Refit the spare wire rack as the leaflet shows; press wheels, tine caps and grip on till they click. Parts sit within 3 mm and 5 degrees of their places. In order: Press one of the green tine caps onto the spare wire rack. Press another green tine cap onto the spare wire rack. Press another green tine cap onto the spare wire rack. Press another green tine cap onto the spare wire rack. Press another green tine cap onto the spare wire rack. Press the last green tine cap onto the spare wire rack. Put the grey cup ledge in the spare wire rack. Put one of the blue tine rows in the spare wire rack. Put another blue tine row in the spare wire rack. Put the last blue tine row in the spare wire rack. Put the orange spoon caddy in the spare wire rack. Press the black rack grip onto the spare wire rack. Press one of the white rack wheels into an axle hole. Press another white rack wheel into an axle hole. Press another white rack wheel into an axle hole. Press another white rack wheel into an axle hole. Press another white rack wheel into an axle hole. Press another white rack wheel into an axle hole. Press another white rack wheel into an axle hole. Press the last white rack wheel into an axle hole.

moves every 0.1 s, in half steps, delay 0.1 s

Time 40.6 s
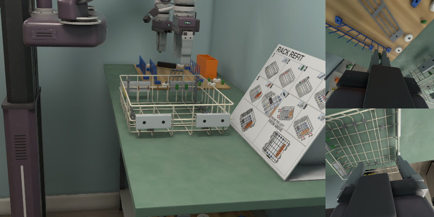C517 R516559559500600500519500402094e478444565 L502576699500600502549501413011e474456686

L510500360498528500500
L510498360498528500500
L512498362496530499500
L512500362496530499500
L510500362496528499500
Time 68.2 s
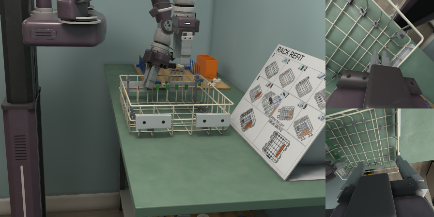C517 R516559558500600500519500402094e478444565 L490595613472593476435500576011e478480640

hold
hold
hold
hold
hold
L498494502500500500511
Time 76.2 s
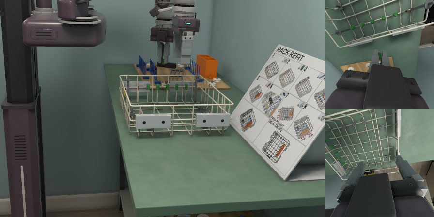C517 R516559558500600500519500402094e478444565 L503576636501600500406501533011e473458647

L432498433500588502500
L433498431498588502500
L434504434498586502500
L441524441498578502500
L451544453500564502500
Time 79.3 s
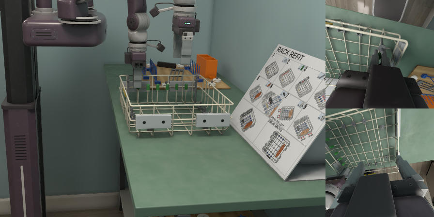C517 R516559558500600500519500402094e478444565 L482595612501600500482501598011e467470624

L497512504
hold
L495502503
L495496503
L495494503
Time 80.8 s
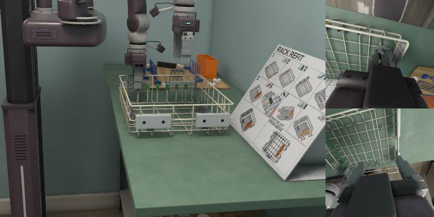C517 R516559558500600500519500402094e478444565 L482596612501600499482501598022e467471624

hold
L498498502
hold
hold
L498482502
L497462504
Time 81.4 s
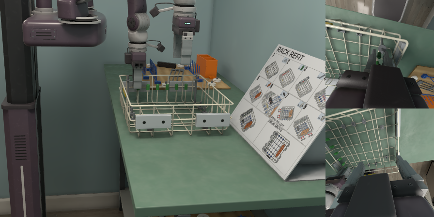C517 R516559558500600500519500402094e478444565 L482595612501600500482501598022e467470624

L500436510500492500500
L504420521500480500507
L513438541500456500500
L520470562502434500500
L523490575502420500500
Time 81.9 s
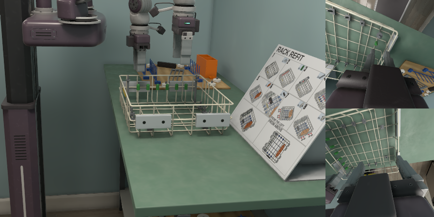C517 R516559558500600500519500402094e478444565 L484580618501600499460501592029e463458632

L527498580502414500500
L526500582502412500500
L526500582502412500500
L524498581502412500500
L524500581502412500500
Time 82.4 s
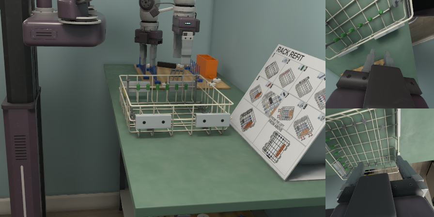C517 R516559558500600500519500402094e478444565 L491579639500600500407500537029e468456645

L526500584502412500500
L526500584502412500500
L526500582502412498500
L524500581502412498500
L526500582502412500500
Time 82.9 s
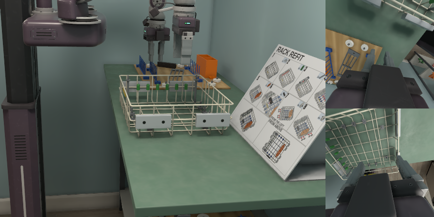C517 R516559558500600500519500402094e478444565 L498579660500600500409500459029e472457660

L526500582502412500500
L526500582502412500500
L527498580502412500500
L526500582502412500500
L526500582502412498500
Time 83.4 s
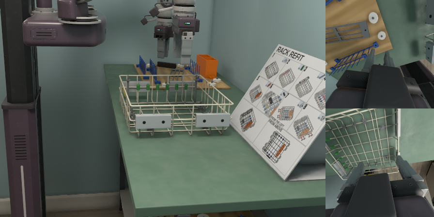C517 R516559559500600500519500402094e478444565 L505579681499600500465500406029e475459674

L526500582502412498500
L527500580502412500500
L529498580502412500500
L529500580502412500500
L526500582502412498500
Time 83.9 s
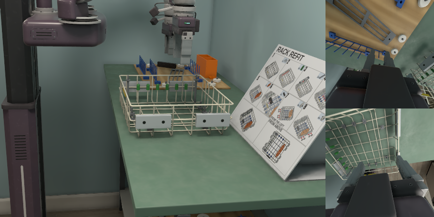C517 R516559559500600500519500402094e478444565 L512579702499600500543500410029e477463686

L526500582502412498500
L527500580502412498500
L527502578502414500500
L522518569500424500500
L519536556500438498500
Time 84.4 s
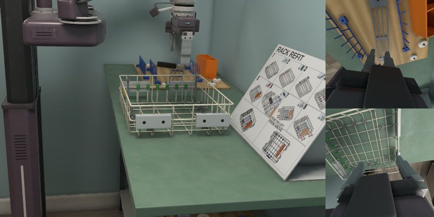C517 R516559559500600500519500402094e478444565 L519580723499600500594501467029e478471698

L510548534502462498500
L503550517502484498500
L499534504502496498500
hold
L498500498
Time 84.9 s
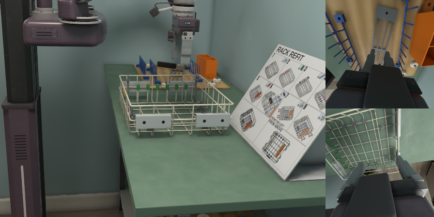C517 R516559559500600500519500402094e477444565 L521590730499600500600501490029e481482704

hold
hold
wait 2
L498498498
L499498496
hold
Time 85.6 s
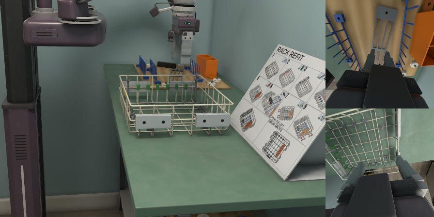C517 R516559559500600500519500402094e478444565 L522590730500600500599500490029e481482703

hold
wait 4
L498512500
L500528500502498500500
L500556500
L498576500
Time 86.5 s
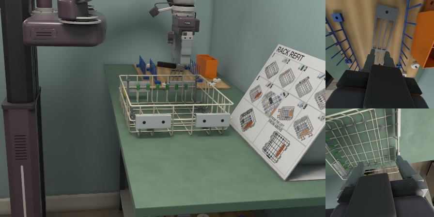C517 R516559559500600500519500402094e478444565 L522593729499600501600501491029e482485704

L496574499
L498558500
L498530500
L498510500
hold
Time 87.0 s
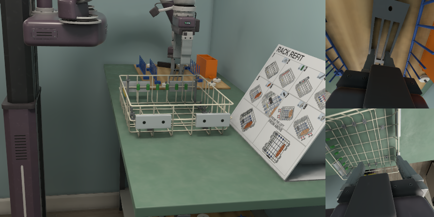C517 R516559559500600500519500402094e477444565 L522609729499600501600501491029e485498705

hold
L498498500500500500471
hold
hold
hold
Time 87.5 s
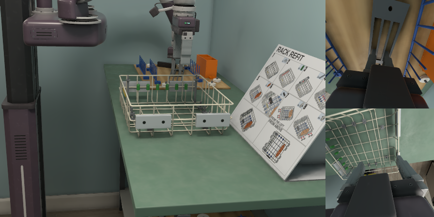C517 R516559559500600500519500402094e478444565 L522610730499600501600501491023e485498705

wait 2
L498486500
L498470498
L497434485500506498500
L494400464500512500500
L490376429500522502500
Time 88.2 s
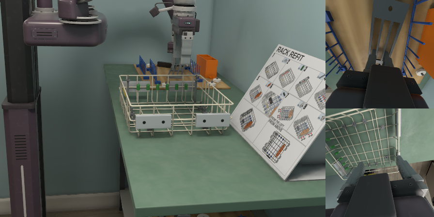C517 R516559559500600500519500402094e478444565 L522600728501600502599500488023e484492704

L486376394498534502500
L484406371498542502500
L483440363498544502500
L482472361497546504500
L484490361498546502500
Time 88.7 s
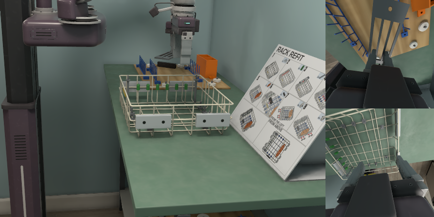C517 R516559558500600500519500402094e478444565 L519577698501600502590500456023e479465686

L482498361498546502500
L482498361498546502500
L482498361498546502500
L482498361498546500500
L482498361498548500500
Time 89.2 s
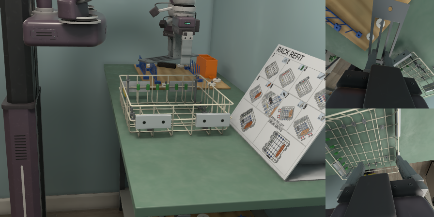C517 R516559558500600500519500402094e478444565 L516576662500600502564501424023e478460664

L481500363496548501500
L483500363496546501500
L485500367498544502500
L485500388498538500500
L489504415498528500500
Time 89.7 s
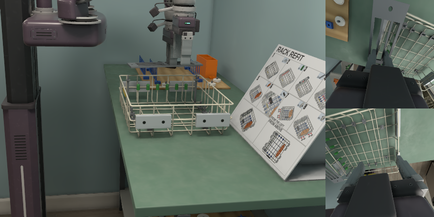C517 R516559558500600500519500402094e478444565 L513576627501600502528502404023e475462643

L492516452498516500500
L495526483
L496520497
hold
hold
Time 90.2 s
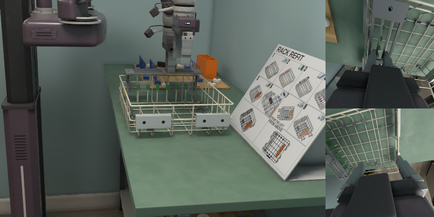C517 R517559558500600500519500402094e478444565 L511581618501600501519501402023e475466635

hold
L498498502
hold
L499498504
hold
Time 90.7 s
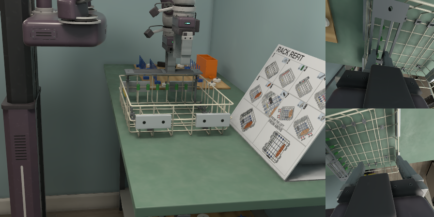C517 R516559558500600500519500402094e478444565 L511581618501600501519501402023e475466635

L497498504
hold
hold
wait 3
L496504501498500502500
L495512503
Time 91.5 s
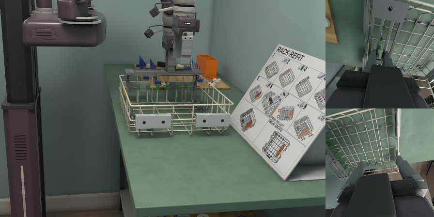C517 R516559558500600500519500402094e478444565 L511581618501600501519501402023e476466636

L495516503498500502500
L496518501
L498518502
L498518502
L498514502
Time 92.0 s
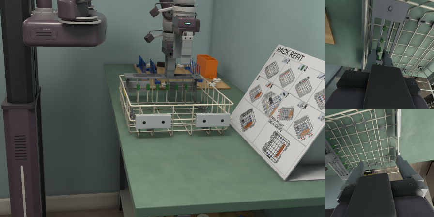C517 R516559558500600500519500402094e478444565 L511586618500600500519500402023e477469635

L498508502
hold
hold
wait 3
L498500502500500502510
L498500502500500502505
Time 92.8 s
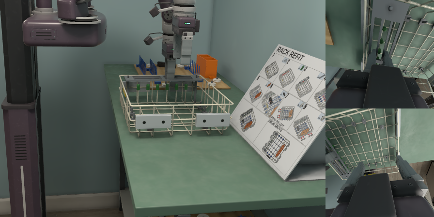C517 R516559558500600500519500402094e478444565 L511587618500600500519500402023e478471635

hold
hold
hold
hold
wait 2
R499498492 L498482502
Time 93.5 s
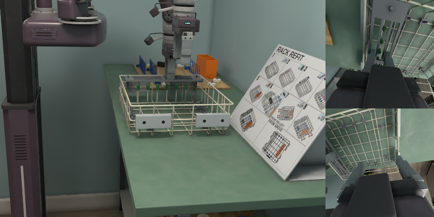C517 R516559558500600500519500402094e478444565 L511588618500600500519500402028e478471635

R501498474 L497464508500498500491
R505498438 L491456527500490500500
R509498404 L485462552500480500500
R512504382 L477478587500468500500
R513516380 L469492616500456500500
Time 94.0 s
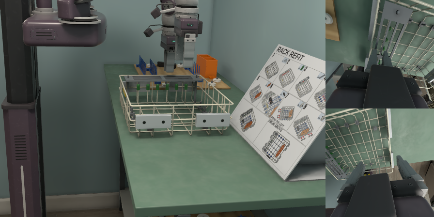C517 R518559546499600501519501402094e479445558 L510580624500600499526500403019e475464639

R511544404 L465498632502450500500
R507564436 L464498636502450500500
R501554470 L464500636502450500500
R500530490 L464500638502448500500
R498512500 L462500637502448500500
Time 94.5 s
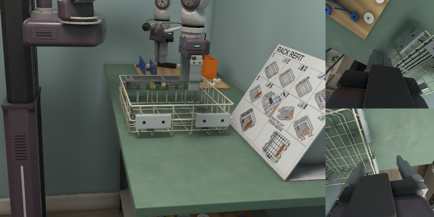C517 R521571525499600501519501402094e486456545 L501579656500600499563499423019e473458660

R498502502498500498500 L464498638502448500500
L464500636504448501500
R498498502 L464500636504450501500
L464500636502450500500
L466500638502448500500
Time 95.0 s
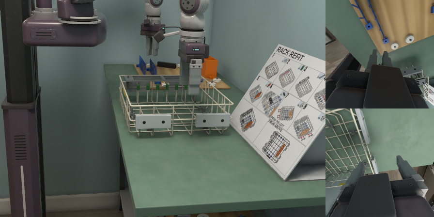C517 R521572525500600500519500402094e486457544 L492579691501600499591499459019e468457683

L464500636504448503500
L464500636504450503500
L466510626504454501500
L470522613504458501500
L479544575504470501500
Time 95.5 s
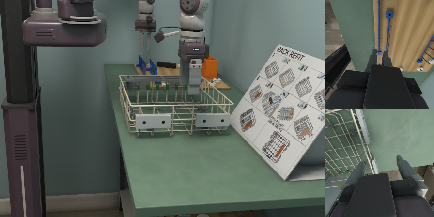C517 R521572525500600500519500402094e487457544 L483580726501600499600499503019e460460704

L490558543504484501500
L495544515
L497518504
hold
L498500500
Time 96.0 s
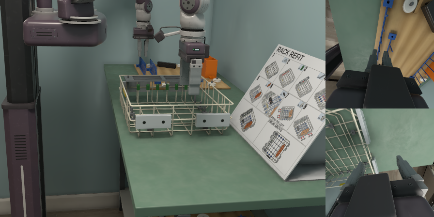C517 R521572525500600500519500402094e487457544 L480590737500600500598500518019e461470713

L498500500500500500500
hold
hold
R498498500
L498498500
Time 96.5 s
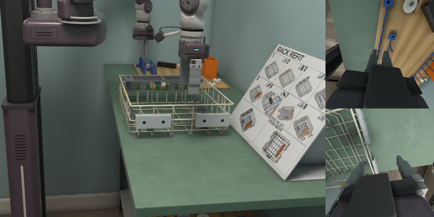C517 R521572525500600500519500402094e487457544 L480590737500600500598500518019e461470713

L498498498
hold
hold
hold
L496512497
L497530495
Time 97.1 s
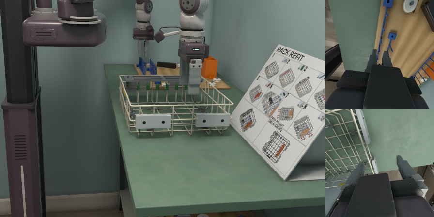C517 R521572525500600500519500402094e486457544 L480590737500600501598500518019e461470713

L498556498500498500500
L500574500
L498572500
L496556499
L496530499
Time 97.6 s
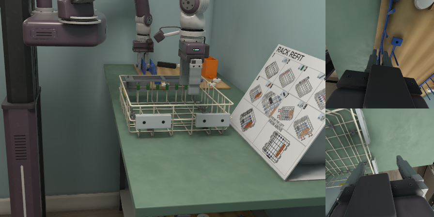C517 R521572525500600500519500402094e486457544 L480606736500600500598500519019e464482717

hold
hold
L498498500500500500481
hold
hold
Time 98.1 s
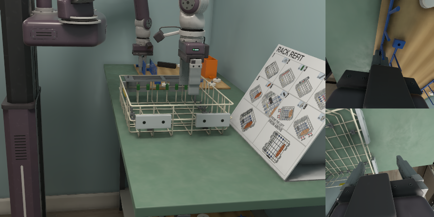C517 R521572525500600500519500402094e486457544 L480609736500600500598500519005e465486718

hold
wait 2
L500488488500504500500
L503472472500510500500
L511434439500520500500
L517400403500530500500
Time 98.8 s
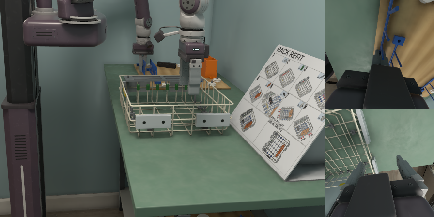C517 R521572525500600500519500402094e486457544 L481606734500600501599500515005e465483716

L521378378500538500500
L524378364498544502500
L522404362498546502500
L524438364496544501500
L523470366496544501500
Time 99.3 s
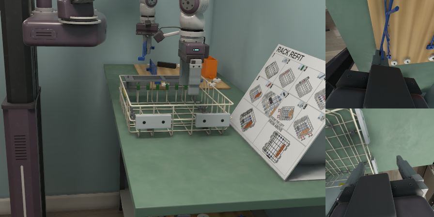C517 R521572525500600500519500402094e486457544 L487579703501600503598500481005e465457690

L525490368496544501500
L523498366496544501500
L524498364496546499500
L522498362496546499500
L524498362496544499500
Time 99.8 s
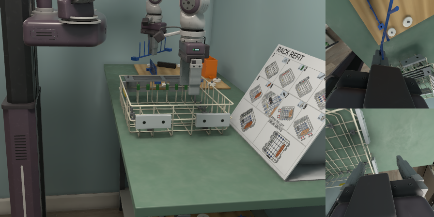C517 R521572525500600500519500402094e486457544 L495575668500600502583501444005e468453666

L524500364496544499500
L524500364496544501500
L523498366498544502500
L523498366498544500500
L524504364496544499500
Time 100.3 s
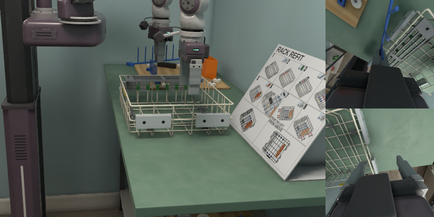C517 R521572525500600500519500402094e486457544 L502575632500600502554502416005e470457644

L525512366496544499500
L520540386496538499500
L516570411496530499500
L509590449498518500500
L504592478
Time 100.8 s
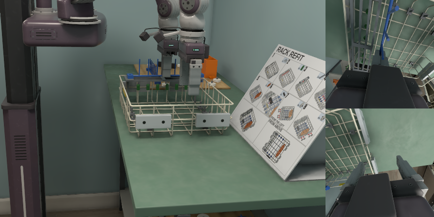C517 R521572525500600500519500402094e486457544 L508584601500600502522502402005e474471625

L499572496
L498544502
L496520501
hold
L498498502
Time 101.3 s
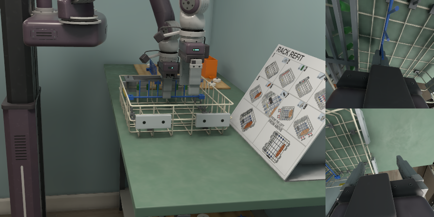C517 R521572525500600500519500402094e486457544 L509600598500600501519501402005e477484621

hold
hold
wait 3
L497498504
hold
hold
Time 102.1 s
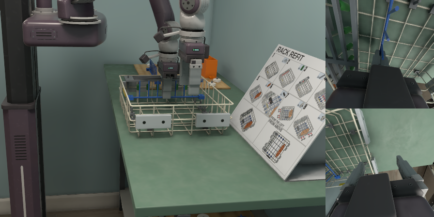C517 R521572525500600500519500402094e486457544 L509600599500600501519501402005e477484621

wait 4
L498504502498502500500
L498510502
L498514502
L498516502502500498500
L498516502506500499500
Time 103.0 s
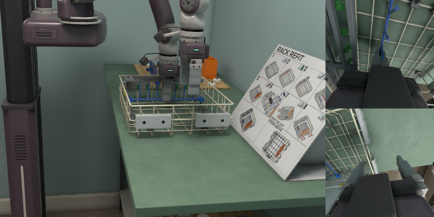C517 R521572525500600500519500402094e486457544 L509602599500600500518500402005e478486621

L498518502508500501500
L498518502506500501500
L498518502506500501500
L496512501
hold
